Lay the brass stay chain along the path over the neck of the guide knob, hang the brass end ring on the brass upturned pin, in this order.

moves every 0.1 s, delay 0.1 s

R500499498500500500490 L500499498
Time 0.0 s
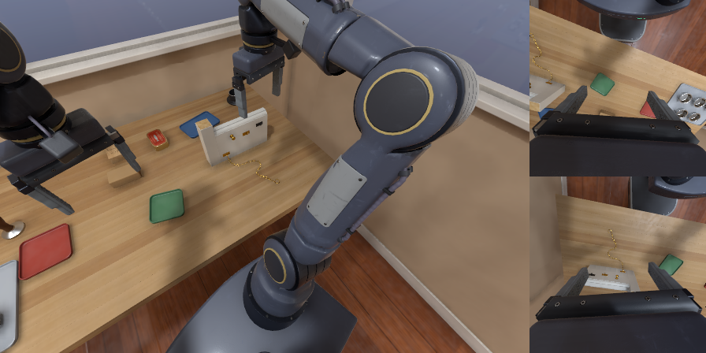C553 R497586367500600500433500426110e539539301 L428586306500600500433500425110e429539228

R502508498
R506522498500499500474
R510537498500498500500
R513546498500498500481
R513552498501497500500
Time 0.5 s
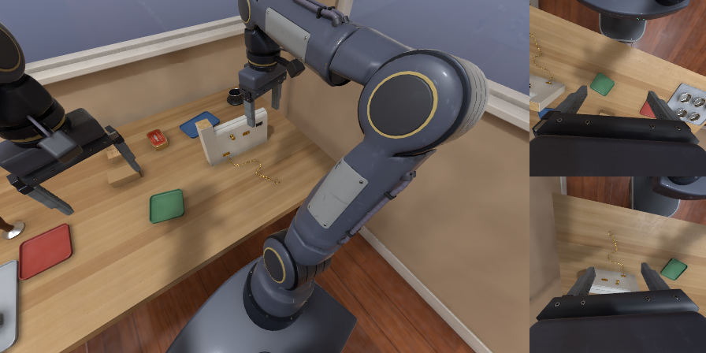C553 R500599367500600500435500424070e540539299 L428586306500600500433500425110e429539228

R513553498501497500486
R513552497500498500500
R513552497500498500490
R511552498
R510552498501498500494
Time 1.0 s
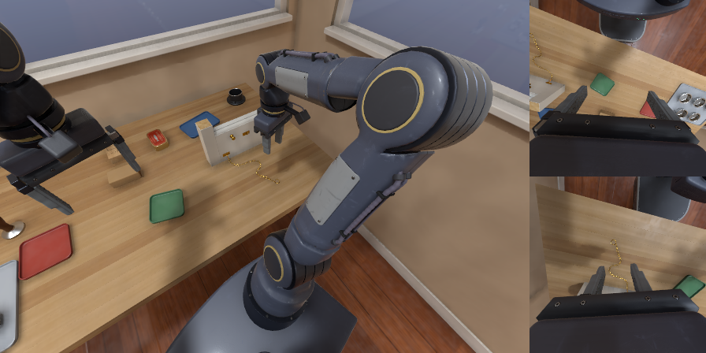C553 R507628366500600500438500421046e538539301 L427586306500600500433500425110e429539228

R509552498500498500500
R509552498500498500500
R507549498501498500500
R505541498501498500500
R504530498
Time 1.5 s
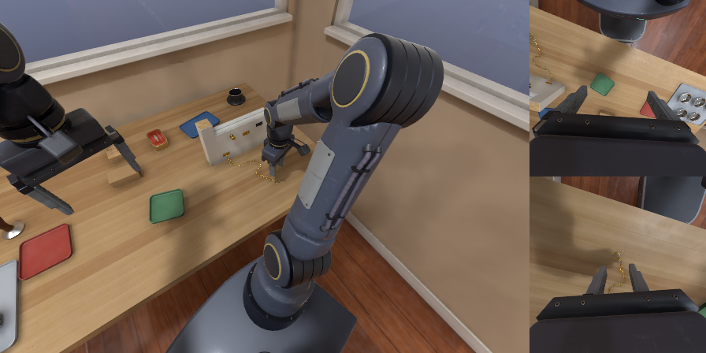C553 R511654366500600500441500419040e533541313 L428586306500600500433500425110e429539228

R502517499
R501508499
hold
hold
hold
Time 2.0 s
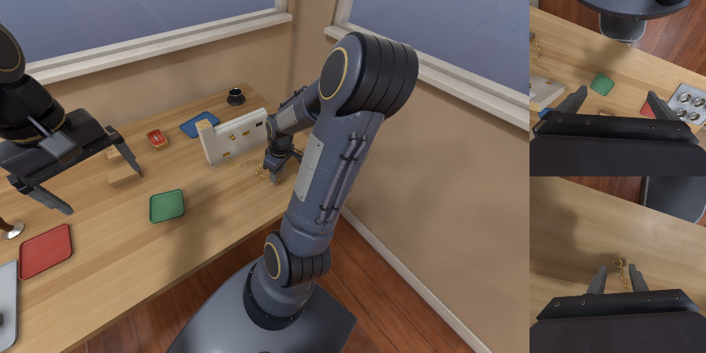C553 R511659366500600500441500419040e531542317 L428586306500600500433500425110e429539228

hold
hold
R500498498
hold
R500498498
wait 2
R501505499500497501500
R501512499500494501500
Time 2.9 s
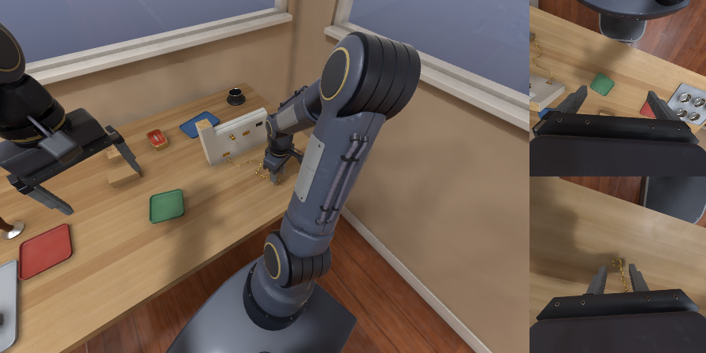C553 R511659365500600500441500419040e531542316 L428586306500600500433500425110e429539228

R501516499500494500500
R500515499
R500513499
R500508499
R501504499
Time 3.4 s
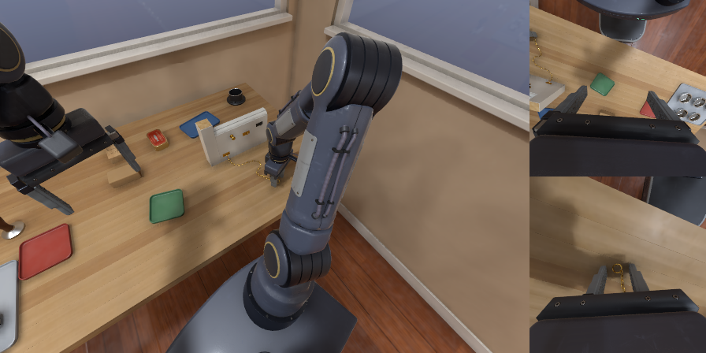C553 R511666366500600500447500415040e529545323 L428586306500600500433500425110e429539228

R500501498500499500500
hold
R500500498500500500460
hold
hold
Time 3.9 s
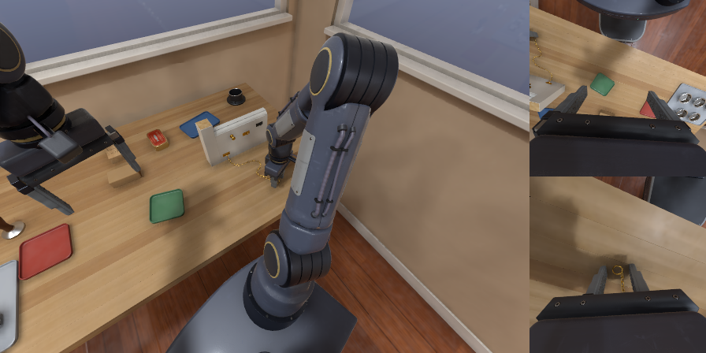C553 R511667366500600500447500415040e529545323 L428586306500600500433500425110e429539228

hold
hold
hold
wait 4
R497487500502501503500
R493474502503504506500
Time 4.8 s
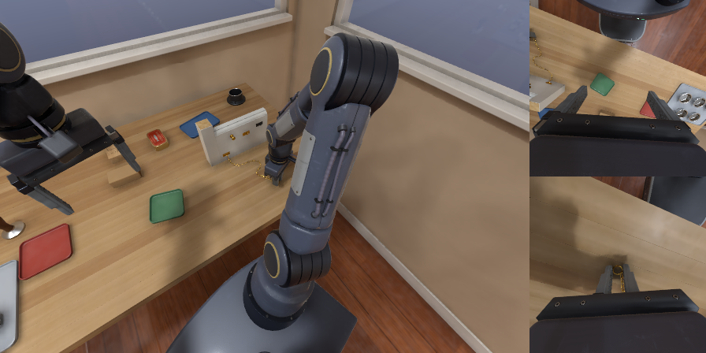C553 R511666366500600500447500415019e530544321 L428586306500600500433500425110e429539228

R487463504505506508500 L501499498
R481458507506507509500
R473457510508508510500
R467460512509509511500
R463462514510510512500
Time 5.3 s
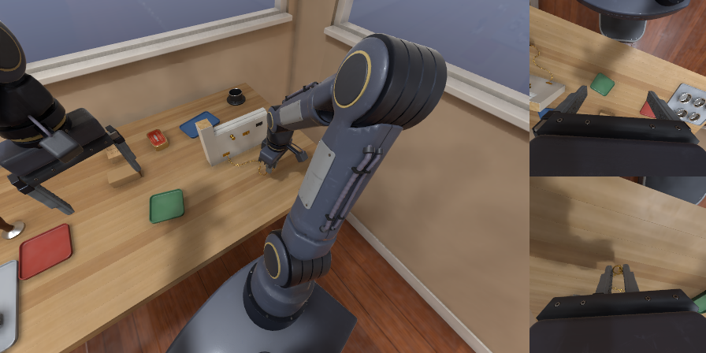C553 R503649369487599510439500421019e535540309 L428586306500600500433500426110e429539228

R463462515510510512500
R463462515511510511500
R464462514511510510500
R464461515512510510500
R465463515511509510500
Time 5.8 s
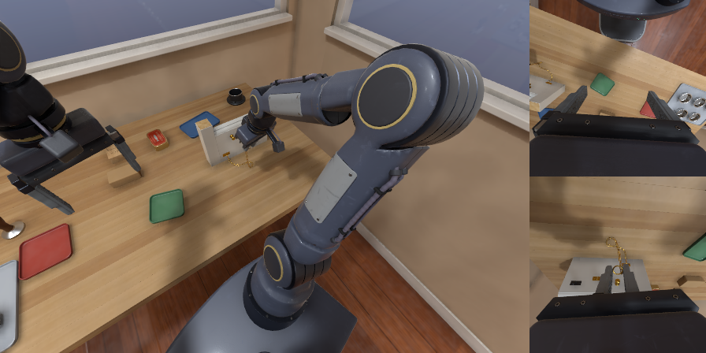C553 R483628378471590534424500435019e539539300 L428586306500600500433500425110e429539229

R469466513510508509500
R475472510509507507500
R483480506507505505500
R489488503504503503500
R496494501502501501500
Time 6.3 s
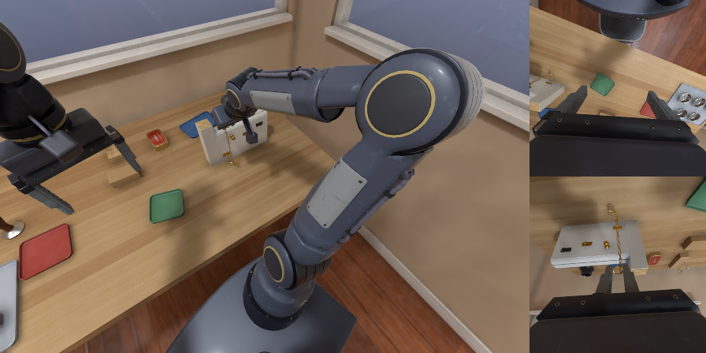C553 R470614384466579551417500445019e539539300 L428586306500600500433500425110e429539228

hold
R500499499
hold
hold
hold
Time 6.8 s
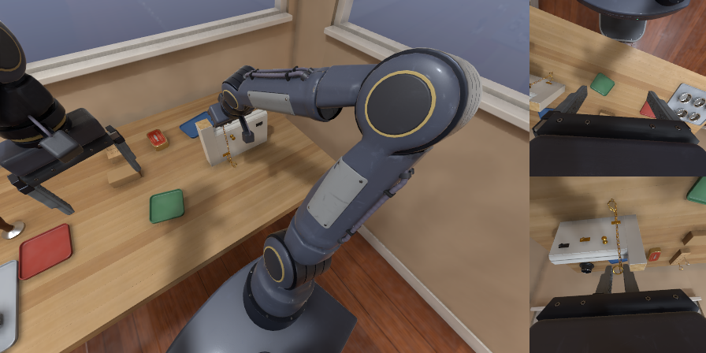C553 R469613384466579552416500445019e539539300 L428586306500600500433500425110e429539228

hold
hold
R501500498
hold
hold
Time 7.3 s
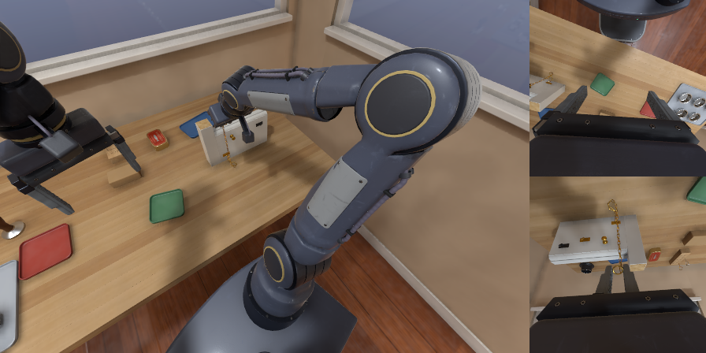C553 R469614384466579552416500445019e539539300 L428586306500600500433500425110e429539228

R501499499
hold
hold
hold
hold
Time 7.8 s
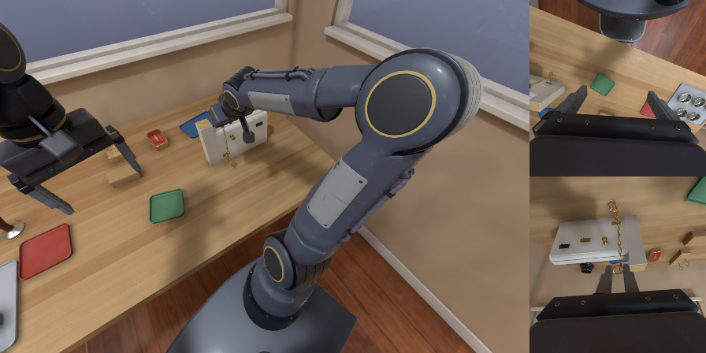C553 R469614384466579552416500445019e539539300 L428586306500600500433500425110e429539228

hold
hold
hold
hold
R496499510
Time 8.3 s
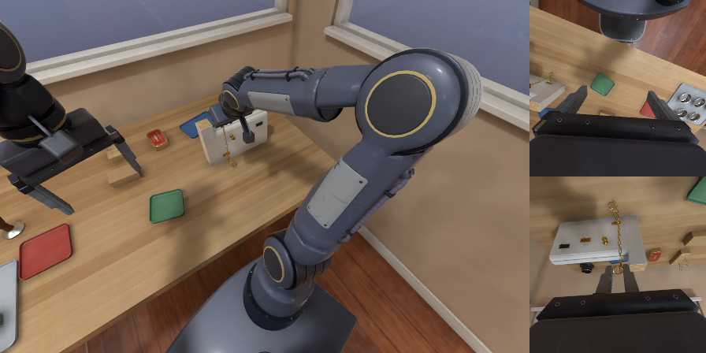C553 R469614384466579552416500445019e539539300 L428586306500600500433500425110e429539228

R493499521
R499502527
R509504526
R518505521
R522506516
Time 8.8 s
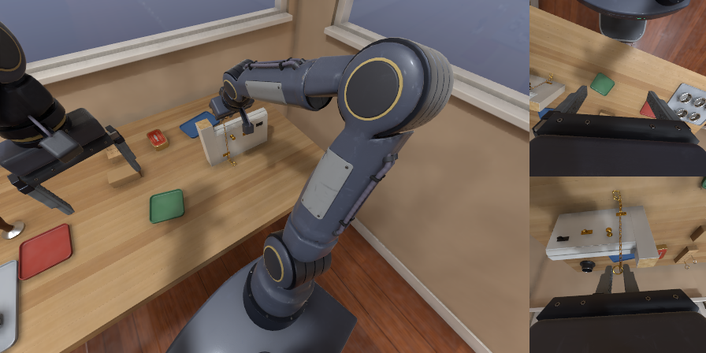C553 R470615396466579551416500445019e535540308 L428586306500600500433500425110e429539228

R525511511500500500500
R527516508
R526523502
R523529498
R515530498
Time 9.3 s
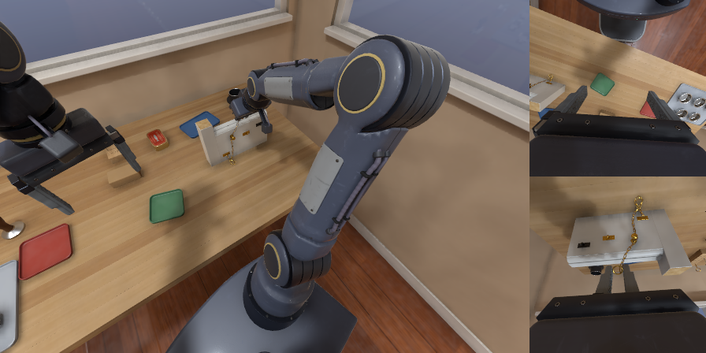C553 R483624400466579551416500445019e534540309 L428586306500600500433500425110e429539228

R508527500
R504520501
R502511500
R500504499
hold
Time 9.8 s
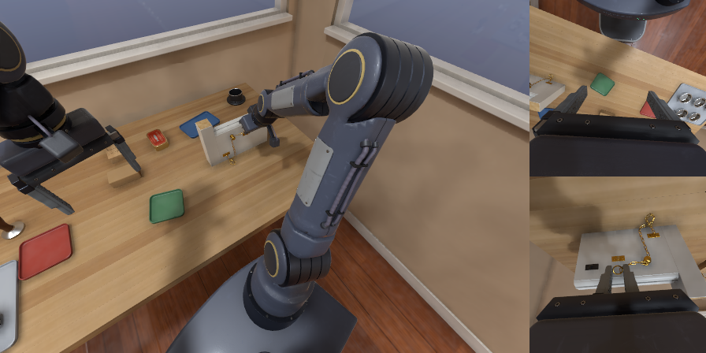C553 R486635401466579551416500445019e533542314 L428586306500600500433500425110e429539228

hold
hold
hold
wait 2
R499498498
hold
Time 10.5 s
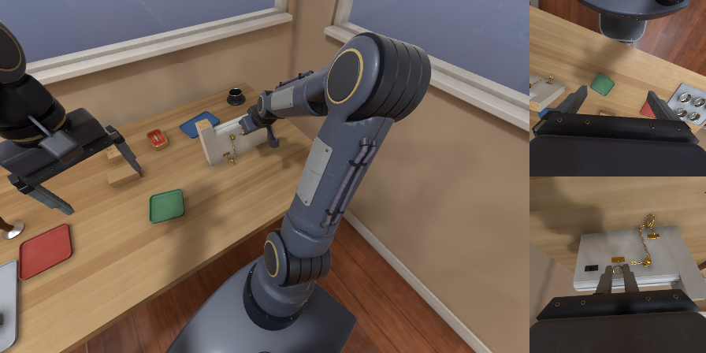C553 R486635401466579551416500445019e533542314 L428586306500600500433500425110e429539228

hold
hold
hold
R500507501
R499514502
R497516503
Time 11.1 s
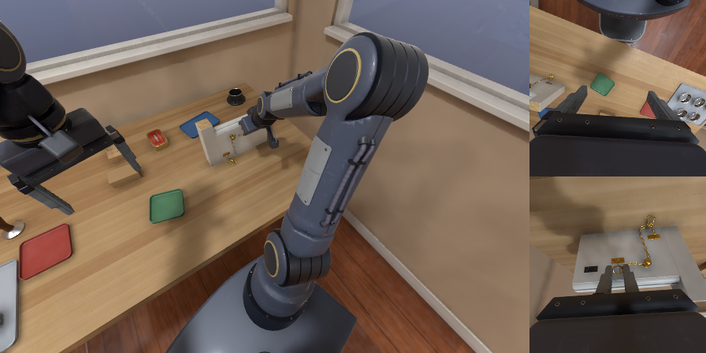C553 R485638402466579551417500445019e532542316 L428586306500600500433500425110e429539228

R497513504
R498510504
R498507502
hold
R499500499
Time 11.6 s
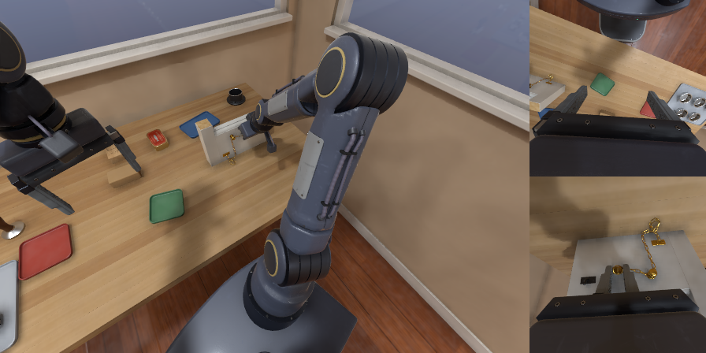C553 R484643403466579551416500445019e531544321 L428586306500600500433500425110e429539228

R500499499
hold
R500499499500500500514
hold
hold
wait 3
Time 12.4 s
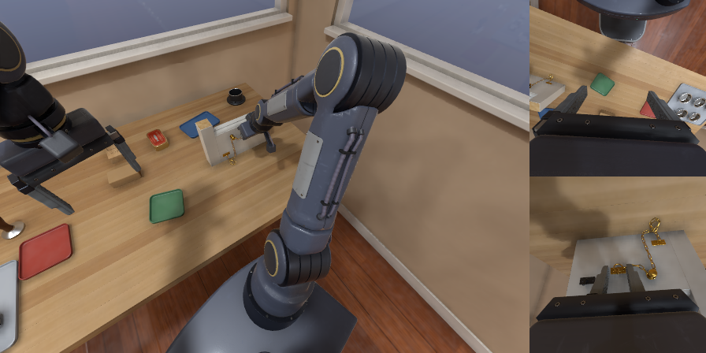C553 R484643404466579551416500445033e531544322 L428586306500600500433500425110e429539228

R501497498500500500503
R505487493
R509476486500500500525
R516467476
R520465469501500500532
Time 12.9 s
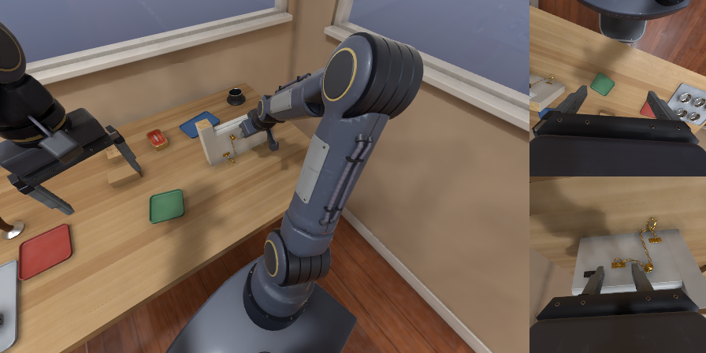C553 R488635398466579551416500445061e534541311 L428586306500600500433500425110e429539228

R520468468
R517473472500500500513
R513481480
R508488488
R503495494
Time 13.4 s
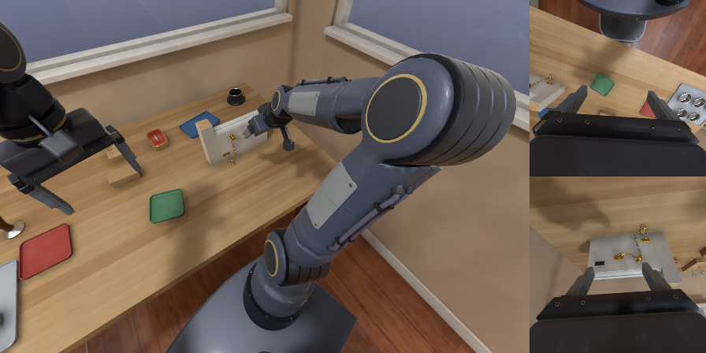C553 R495623387466578552416500445088e538538294 L428586306500600500433500425110e429539229

hold
hold
hold
hold
hold
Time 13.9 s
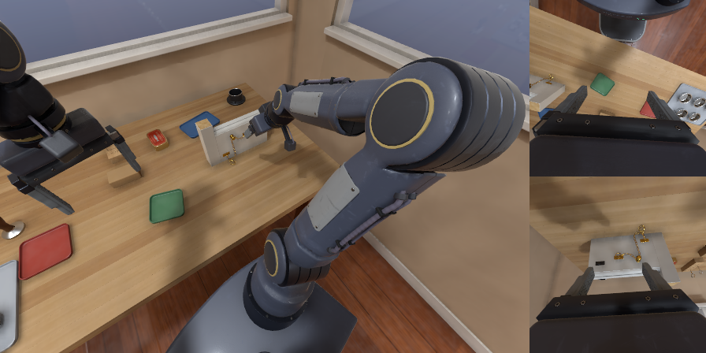C553 R495623386466579552416500445088e539538292 L428586306500600500433500425110e429539228

hold
hold
hold
hold
hold
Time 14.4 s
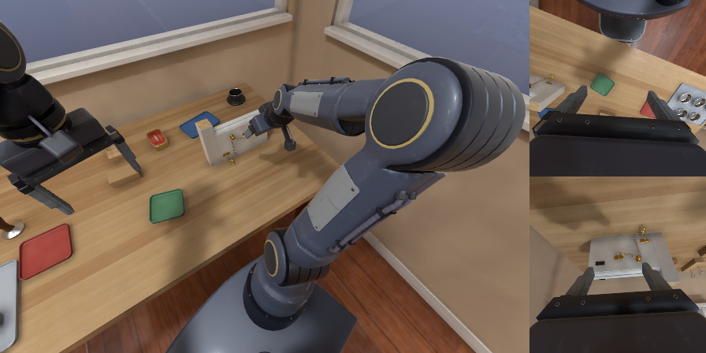C553 R495623387466579552416500445088e539538292 L428586306500600500433500425110e429539228

done
